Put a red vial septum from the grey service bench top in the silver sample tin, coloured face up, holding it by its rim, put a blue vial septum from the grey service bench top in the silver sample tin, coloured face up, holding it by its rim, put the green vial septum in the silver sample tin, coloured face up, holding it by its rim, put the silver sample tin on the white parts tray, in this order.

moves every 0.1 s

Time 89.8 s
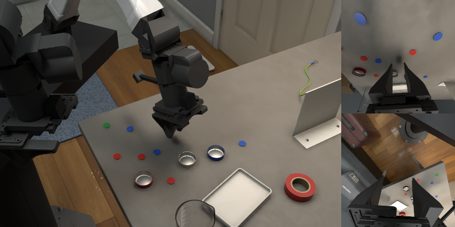C544 R435639369509600501509498600075 L501672410522594474572503569030

hold
L494511499
hold
L498504502501500501500
L504492506501496500500
L508483513500495499500
L510478521498495499500
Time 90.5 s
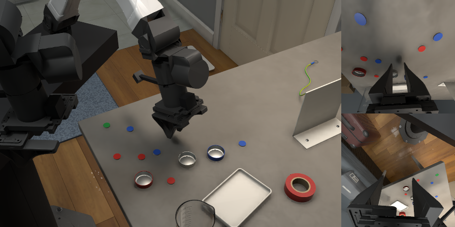C544 R435639369509600501509498600075 L501672411522594474571503570030

L513478524497495498500
L517483523496495497500
L513491518496496497500
L507499510497498499500
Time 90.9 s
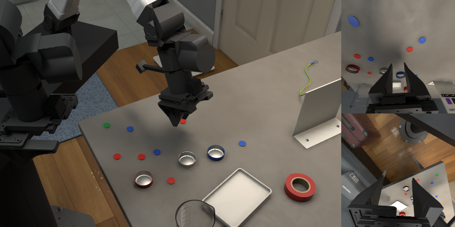C544 R435639369509600501509498600075 L505669418525594475567503575030

L501502504
L500498500498501499500
hold
hold
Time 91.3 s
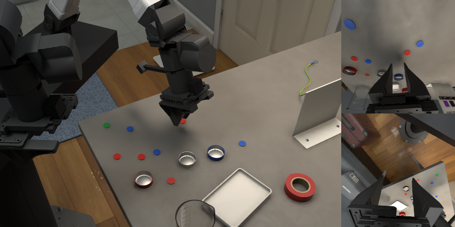C544 R435639369509600501509498600075 L505670419524594475566503575030

L502494499
L503487502499498498500
L506480505499496498500
L506479512
L507482519498496499500
L510493522499494499500
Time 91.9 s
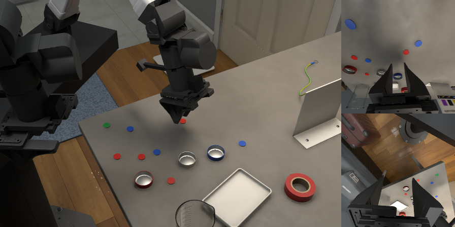C544 R435639369509600501509498600075 L506668421525594475565503576030

L510509523501493500500
L504520519502494502500
L499524513503496503500
L497521508
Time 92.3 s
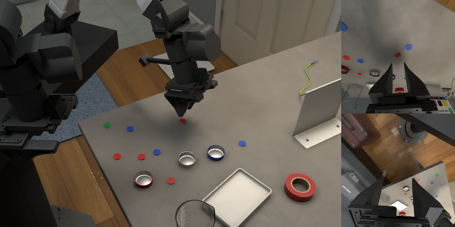C544 R435639369509600501509498600075 L508669426526594477561503579030

hold
hold
hold
L506506499498498497500
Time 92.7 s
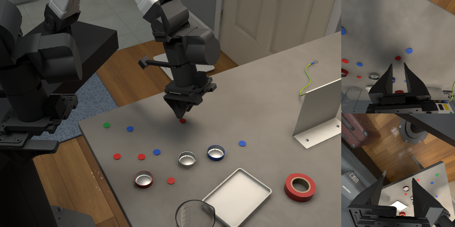C544 R435639369509600501509498600075 L507672427525594478560503580030

L511503496496498493500
L511507496495498492500
L508509498495498492500
L505510500496498494500
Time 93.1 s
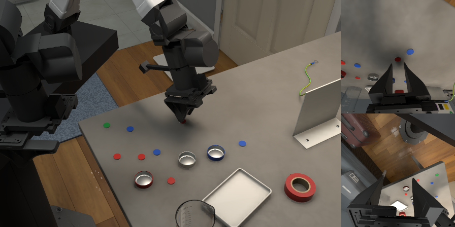C544 R435639369509600501509498600075 L508674426528593475560503580030

L503509502
L502505503498498497500
L501503503499498498500
L500503504
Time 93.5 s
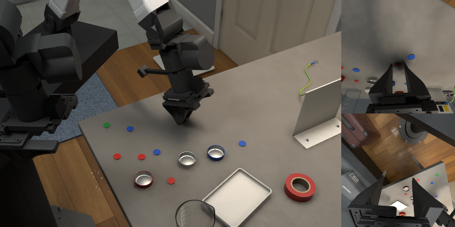C544 R435639369509600501509498600075 L507677427530592474560503580030

hold
hold
hold
hold
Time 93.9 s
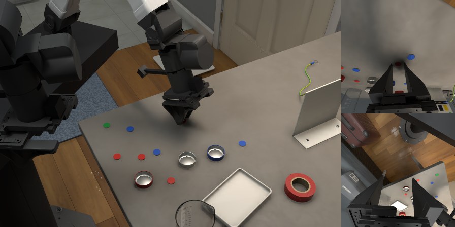C544 R435639369509600501509498600075 L507677427530592474560503580030

L500503504500498499497
hold
L500503503500499500497
hold
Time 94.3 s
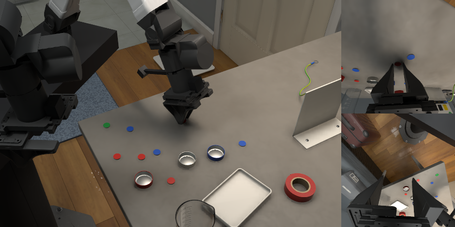C544 R435639369509600501509498600075 L507677427531592474560503580024

L500503503501499500497
hold
L500503503501499500497
hold
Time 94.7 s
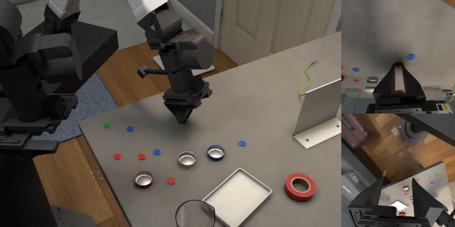C544 R435639369509600501509498600075 L507677427531592474560503580018

L500503503501498500497
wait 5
L500495503501499501500
L500488504502499502500
L499482504503499503500
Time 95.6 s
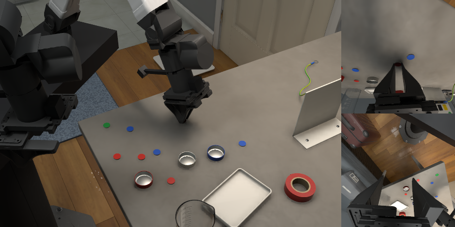C544 R435639369509600501509498600075 L507677427530592474560503580017

L499477502504499504500
L497477492503502504500
L494481481503506505500
L494487467503506504500
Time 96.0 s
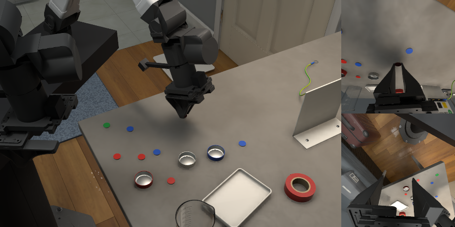C544 R435639369509600501509498600075 L508671426528593476561503579017

L493494454504507504500
L492504446504508503500
L492510446504508503500
L493512450503509503500
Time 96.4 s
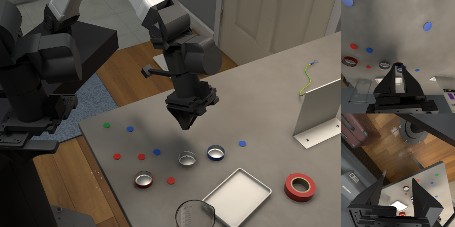C544 R435639369509600501509498600075 L508667409526593472568503573017

L495514455502510503500
L498515463501510502500
L498517471501509502500
L495518483
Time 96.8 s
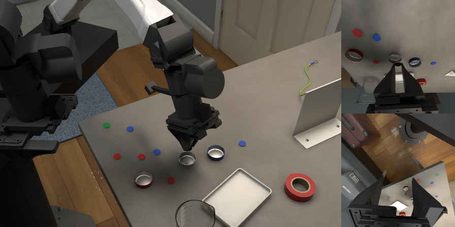C544 R435639369509600501509498600075 L509669395524592469574503567017

L493517491
L492515497
hold
L495509498
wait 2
L499505495499502500500
L502502492496502497500
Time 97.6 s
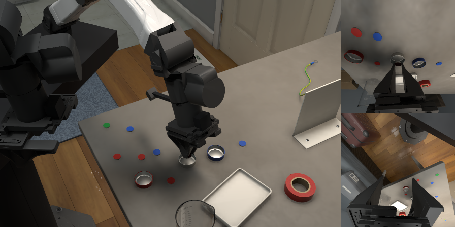C544 R435639369509600501509498600075 L509671393523592469575503566017

L502504491
L501508492496502497500
L498508495
L497507496
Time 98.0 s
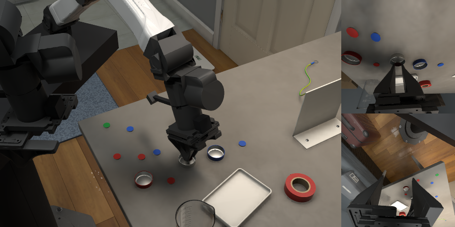C544 R435639369509600501509498600075 L509674393525591468575503566017

L496505497498502499500
L497501497
L498497495498502499500
hold
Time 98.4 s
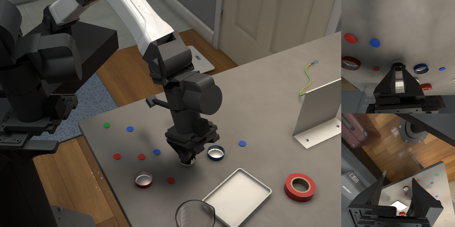C544 R435639369509600501509498600075 L509676393524592468575503566017

hold
hold
L498496496498502499503
hold
L497493496499502500500
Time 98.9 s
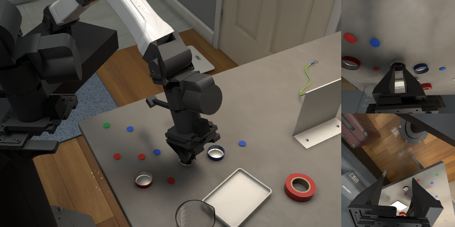C544 R435639369509600501509498600075 L509676393524591468575503566020

L497487497500502500500
L496481497500502501500
L497474497
L495467496499503500500
L491461497498503499500
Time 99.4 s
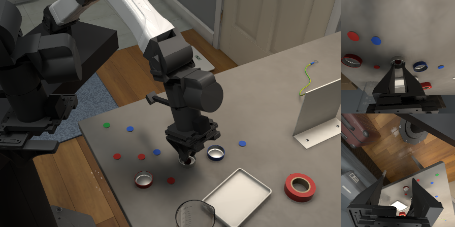C544 R435639369509600501509498600075 L509674393524592469575503566020

L483460501497503498500
L475461502496502496500
L467471506496503496505
L464486507498503497500
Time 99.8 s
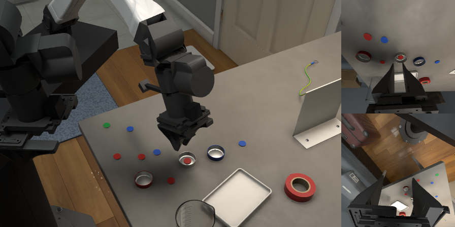C544 R435639369509600501509498600075 L503666396524592467577503564025

L467500506499504498505
L473510505500505500500
L480511503500505500500
L488506501499504500500
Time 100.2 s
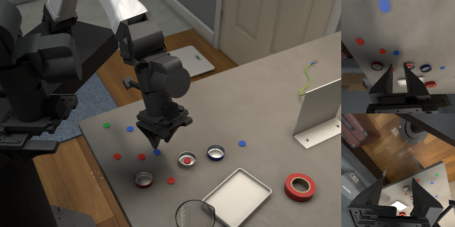C544 R435639369509600501509498600075 L492670399520593469579503561030

L494498498
hold
hold
hold
